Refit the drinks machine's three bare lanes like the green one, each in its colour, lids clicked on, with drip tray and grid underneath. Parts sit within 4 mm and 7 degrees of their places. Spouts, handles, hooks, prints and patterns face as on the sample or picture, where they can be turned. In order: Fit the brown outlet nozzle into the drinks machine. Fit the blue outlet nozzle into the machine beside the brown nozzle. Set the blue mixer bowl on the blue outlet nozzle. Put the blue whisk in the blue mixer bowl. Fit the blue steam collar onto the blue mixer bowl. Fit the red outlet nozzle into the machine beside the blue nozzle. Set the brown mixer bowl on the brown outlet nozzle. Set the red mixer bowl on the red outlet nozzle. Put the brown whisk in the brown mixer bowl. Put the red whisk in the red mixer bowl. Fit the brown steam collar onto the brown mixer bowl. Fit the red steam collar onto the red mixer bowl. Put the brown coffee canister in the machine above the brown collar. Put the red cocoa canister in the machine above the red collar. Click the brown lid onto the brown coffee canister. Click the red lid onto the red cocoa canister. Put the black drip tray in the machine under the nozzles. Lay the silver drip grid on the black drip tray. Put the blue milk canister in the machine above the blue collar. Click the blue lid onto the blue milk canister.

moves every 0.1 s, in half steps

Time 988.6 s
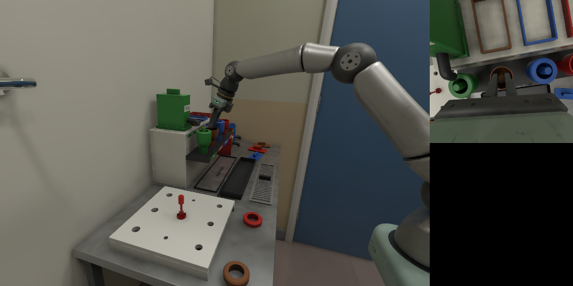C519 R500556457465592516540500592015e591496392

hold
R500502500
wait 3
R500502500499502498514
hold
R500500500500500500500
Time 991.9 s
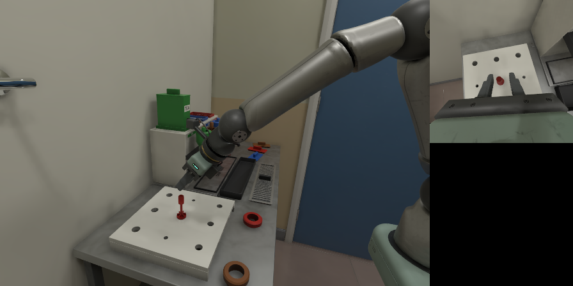C519 R482579376445579525541499591035e590483349

R495510486
R500502497500500500500
hold
hold
hold
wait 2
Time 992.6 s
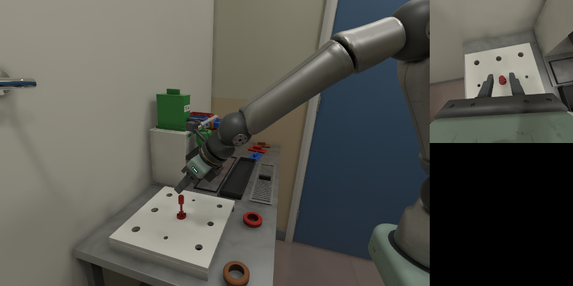C519 R482580374444579525540500592035e589484348

R498512501
R497524502
R494538502
R492544503
R494540502
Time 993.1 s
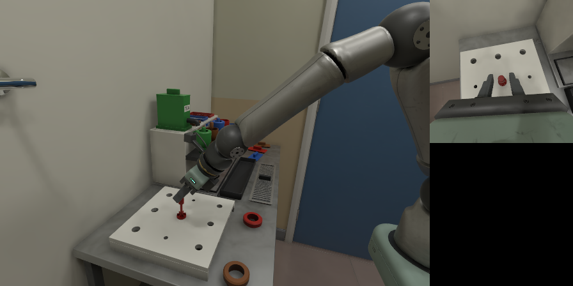C519 R480589375444579525540500592035e585487347

R497528502
R498514501
hold
hold
R500500500500500500465
hold
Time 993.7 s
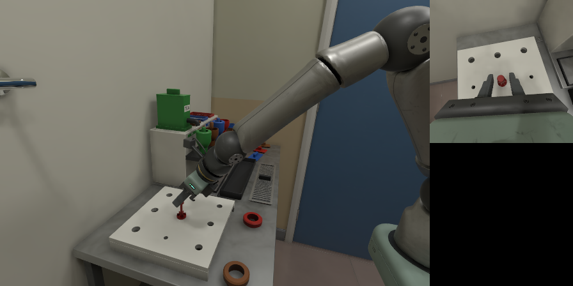C519 R480591375444579525540500592035e582489346

hold
hold
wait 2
R500486500
R501470502
R506450508
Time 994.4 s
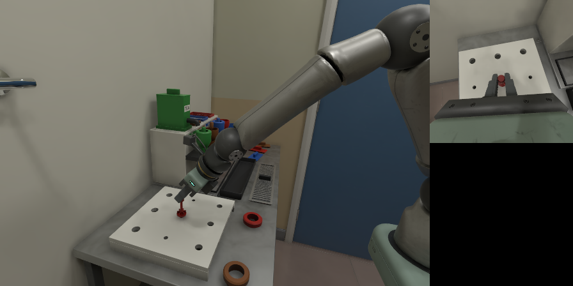C519 R480588375444579525540500592015e584487347

R511438522500502500500
R526440545499504498500
R539448568499504496500
R547454582499506496500
R551454584499506496500
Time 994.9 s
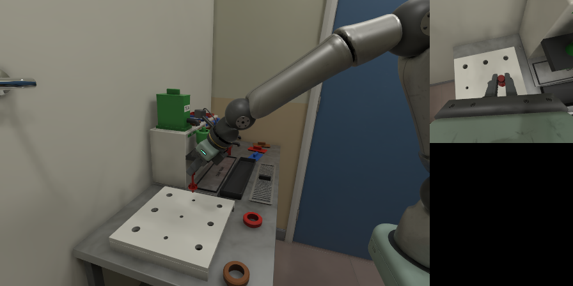C519 R488573389446580526544499590015e596481356

R551456584499506496500
R550454587499508496500
R548454587500508497500
R546454588500506497500
R543452588500506497500
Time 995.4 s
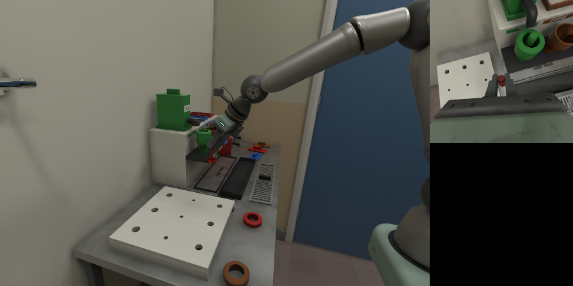C519 R502561413451582529549498587015e607477364

R542450589500506497500
R540450587500506500500
R539452588500506500500
R536450591500506500500
R534450592500506500500
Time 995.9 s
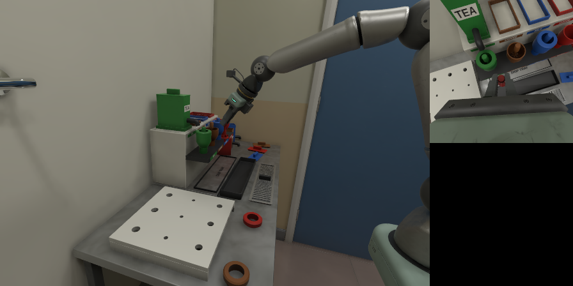C519 R512547437453582532554498584015e613476369

R531454594501506502500
R526456595501506502500
R520464600501506502500
R514474605501506502500
R505484606501506502500
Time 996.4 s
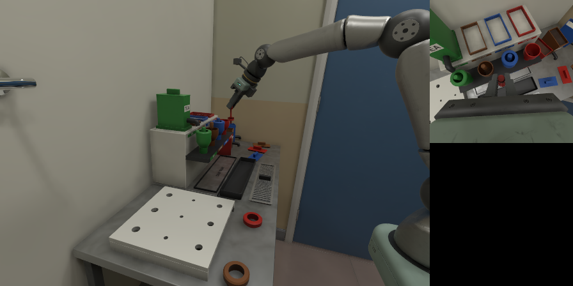C519 R519536462454582534558498582015e610481381

R498492607501506504500
R490504607502506506500
R485512606504506505500
R480518600502506503500
R479520588502504503500
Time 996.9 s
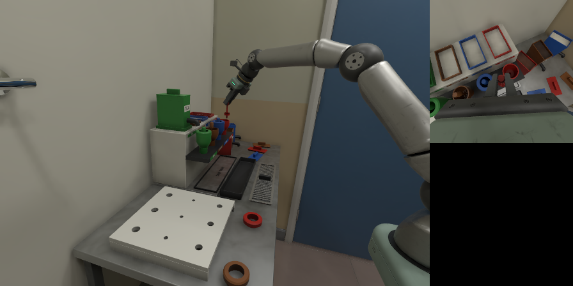C519 R516537493454580538563500578015e600497401

R485516564502502503500
R492508539502502503500
R496500518
hold
hold
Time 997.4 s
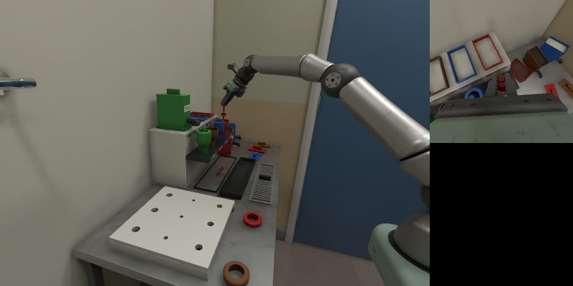C519 R514540503453579539564500577015e596507409

hold
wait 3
R500504497
R500508497
R502516499
R500528500
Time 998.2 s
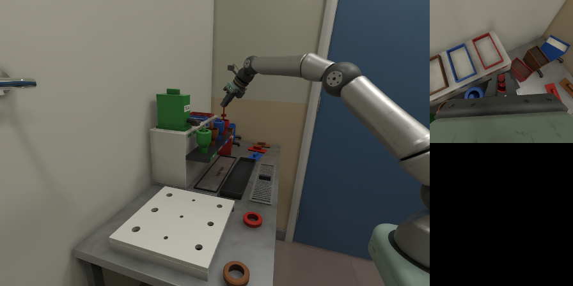C519 R514541503453579539564500577015e596506408

R500546500
R500556500
R500554500
R500546500
R500536500
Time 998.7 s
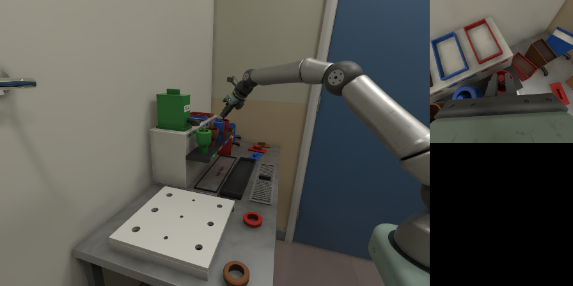C519 R514555503453579539564500577015e597505408

R500526500
R500518500
hold
R500512500
R500506500
R500504500
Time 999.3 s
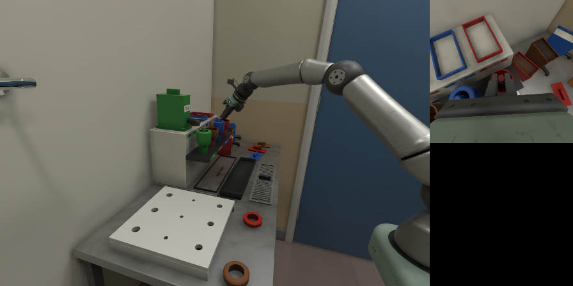C519 R514556503452578540564500577015e597505408

hold
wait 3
R500504500499500498514
hold
hold
hold
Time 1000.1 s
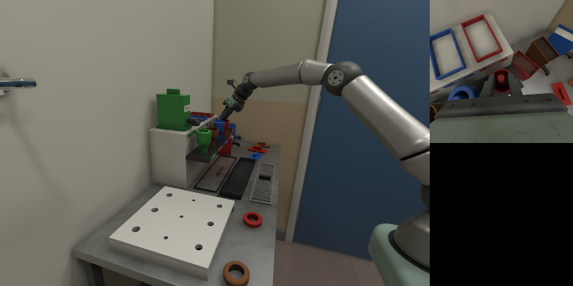C519 R514556503453579539564500577029e597505408

hold
hold
R505486496
R508472491
R514456479
R518452467500498500500
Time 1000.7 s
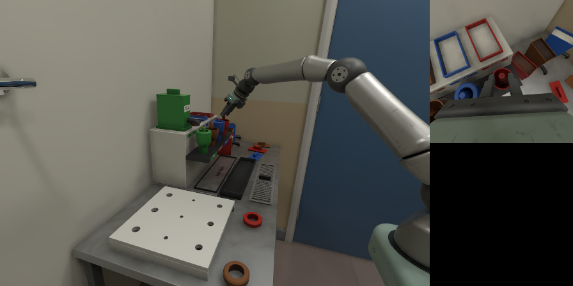C519 R516551501453579539564500577029e599502406

R512470443500494500500e534452465
R504502419497490500500e536448458
R500520400496486498500
R499524391496486498500
R499528391497486500500
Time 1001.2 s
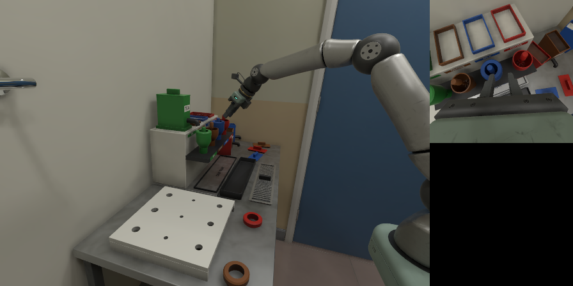C519 R517551478450580533556501583029e608488393

R499528391497486500500
R501530392496488498500
R499532391496488498540
R500534393496490498540
R501534394496492498537
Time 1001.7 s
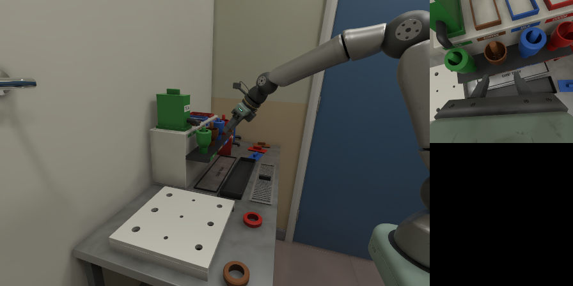C519 R517559448447581526546502589069e614479380

R501536394495492496500
R501540394495492496500
R501540394494494499500
R502540396494496499500
R502542399496496498500
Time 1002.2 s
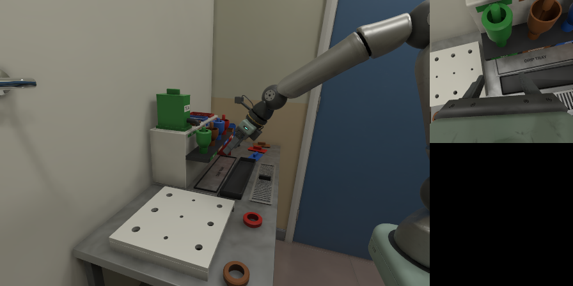C519 R518570419447583519541506591077e616475369

R500540397498496497500
R502540396496496495500
R501540394496496495500
R500540397496498495500
R499538396496498495500
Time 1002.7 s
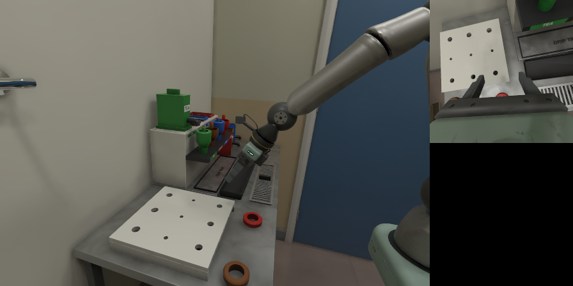C519 R518581391449585515539507592077e614474360

R499538396498498494500
R500538397498500491500
R499538396498500491500
R498538394500500490500
R498538394500500490500
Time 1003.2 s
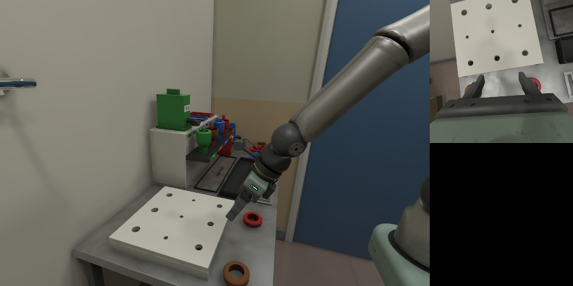C519 R518591362456589514538505592077e607475347

R498536394500502490500
R498534401500502490500
R499530408502502489500
R501522434500502490500
R499514458
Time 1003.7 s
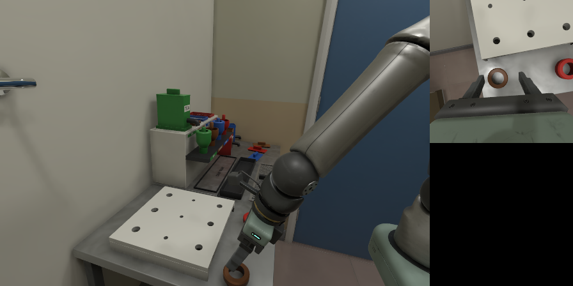C519 R518600337465592515540500592077e600479333

R500506483499500498500
hold
R500500500
hold
hold
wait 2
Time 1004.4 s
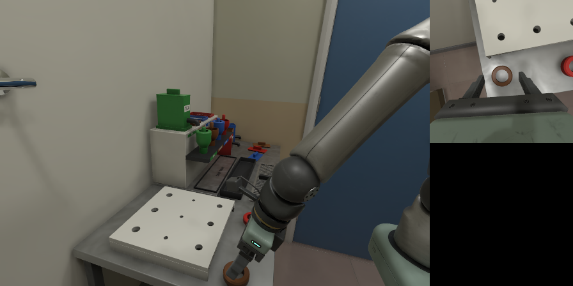C519 R517601335466593515540500592077e599480332

R502510499
R502524499
R500538500
R497544502
R497540502
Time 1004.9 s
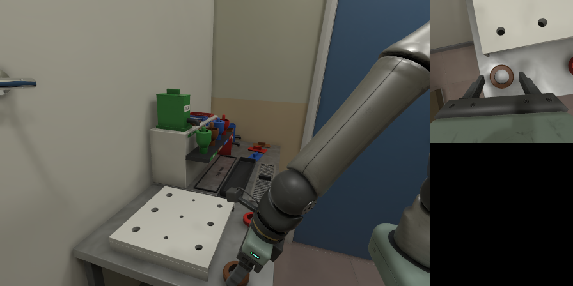C519 R517608335466593515540500591077e594483329

R498528501
R500514500
hold
hold
R500498500500500500460
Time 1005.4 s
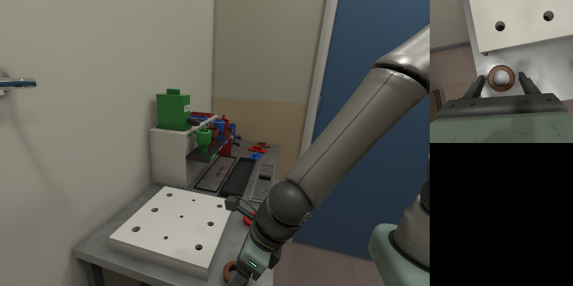C519 R517612335466593515540500592077e591485328

R500500500500500500460
R500500500500500500460
R500500500500500500490
R500500500500500500490
R500500500500500500490
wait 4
R498486501
R498470507
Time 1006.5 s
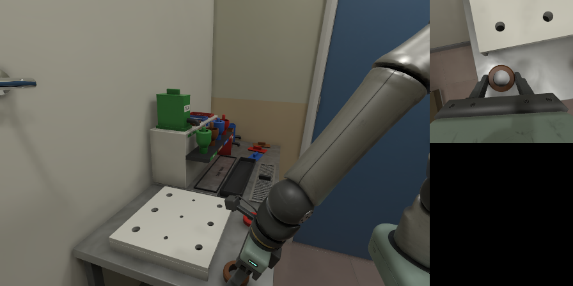C519 R517611335466593515540500592058e592484328

R496454528501498502500
R494446552500496503500
R491444574500496503500
R487446590501496504500
R487446592501494504500
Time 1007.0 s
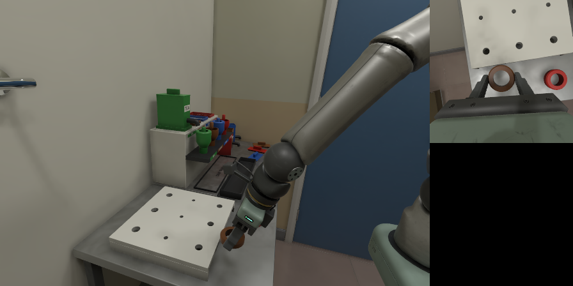C519 R515597351463592514537501593058e600478342

R488442591501496504500
R489438588500498503500
R488434587
R489432586498500501500
R490430583
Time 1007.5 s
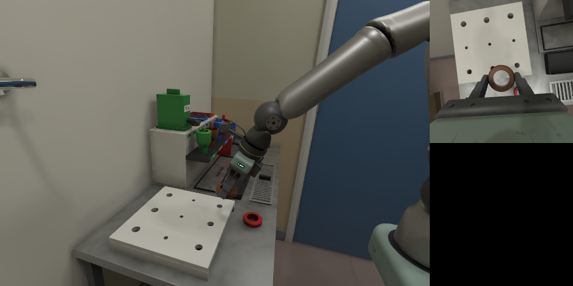C519 R512579375460591513535502593058e609475354

R491430582500502500500
R491430582499502498500
R491428582499502498500
R490428583
R490432583500502500500
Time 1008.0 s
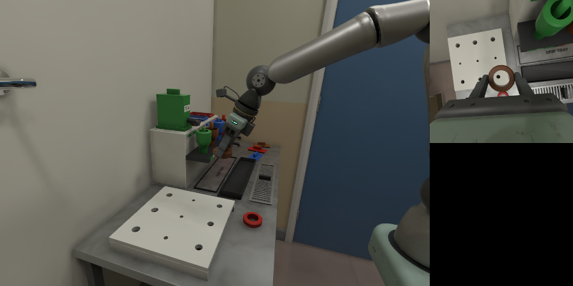C519 R509560398461591512537503593058e611475359

R489438588499504498500
R487446592
R485456596
R486466601502502499500
R484476605
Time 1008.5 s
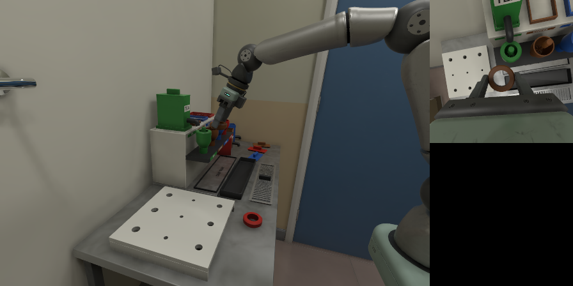C519 R506546424463592513539503592058e604479369

R483490608502502499500
R483500608500502497500
R481510602502502496500
R483514590503502498500
R488512564
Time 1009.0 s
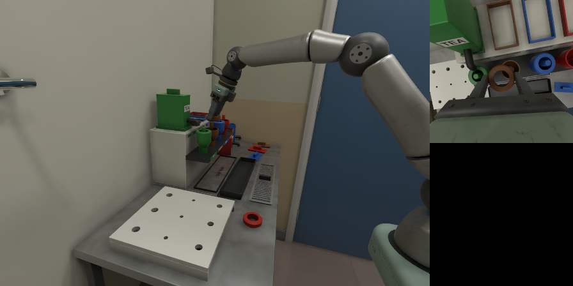C519 R501546452466593514540501592058e591492386

R492510539503500500500
R496504518
hold
hold
hold
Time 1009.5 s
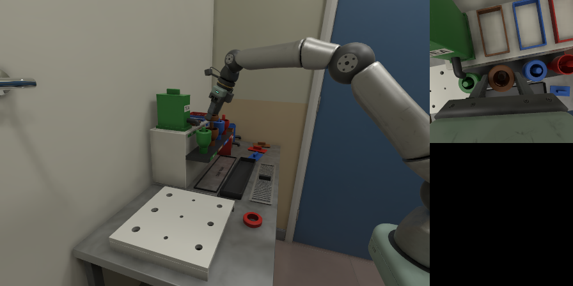C519 R500547457466593515540500592058e589496389

hold
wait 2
R500510500
R500520500
R500534500
R502542499
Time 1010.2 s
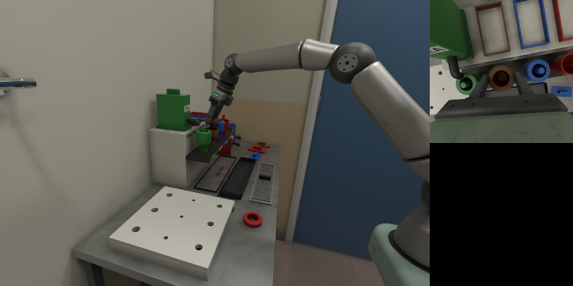C519 R500551457466593515540500592058e589496389

R502540499
R500532500
R500524500
R500522500
R500520500
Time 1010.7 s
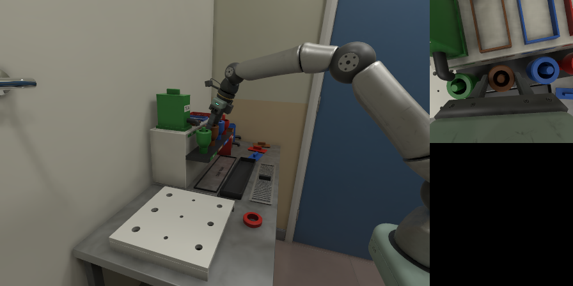C519 R500558457465592516540500592058e589495389

hold
R500510500
R500504500
hold
hold
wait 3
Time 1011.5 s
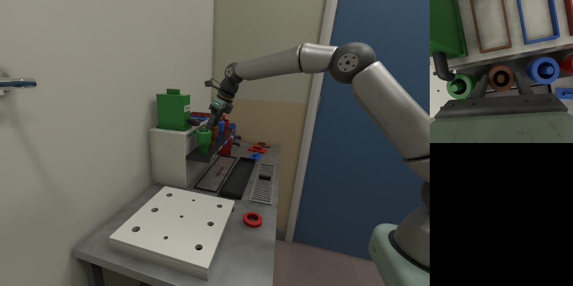C519 R500558457465592515540500592058e589496389

R500502500499500498514
hold
R500502500
hold
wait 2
R502488499
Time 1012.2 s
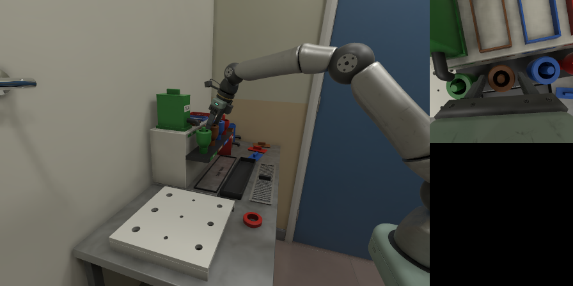C519 R500558457466593515540500592072e589496390

R505474496
R511456492
R515450484501500502500
R518468464501502504500
R517494442500504507500
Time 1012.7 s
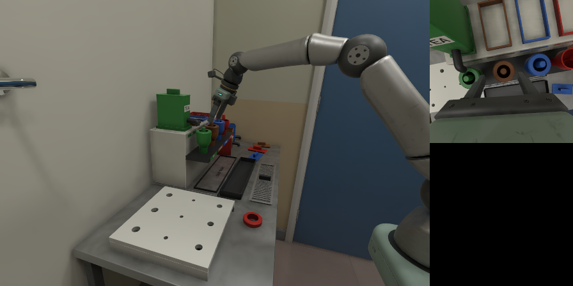C519 R503549453464592516541500591072e593490385

R518516424502506509500
R522528413503508510500
R526538411503510510500
R526546415502510509504
R528554421500514507500
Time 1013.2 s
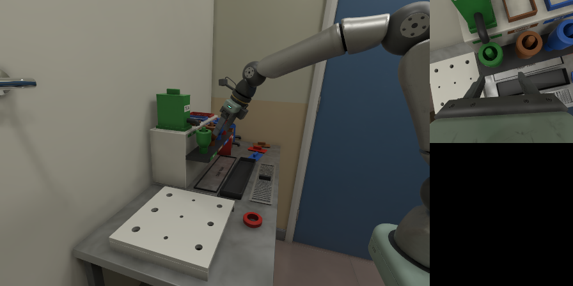C519 R509557430457588521548502588076e606478369

R530562427500516507500
R531568432499518506500
R532572436498520504500
R533572438500518503500
R535572436501518502500
